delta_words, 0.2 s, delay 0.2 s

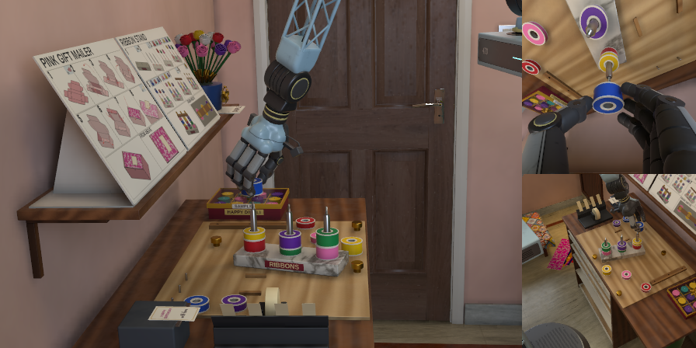R -42 456 1719, -34 90 27, -67 -3 -74, 50, tips 0 -39 176, 30 28 178, 0 34 179, -30 28 178. Camera 680, -1 25 97, 100 4 0

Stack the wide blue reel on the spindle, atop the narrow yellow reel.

R right 1 down 8 near 4 tipaway 1 cw 2 close 15t500505499i500499500m500494499r500501500
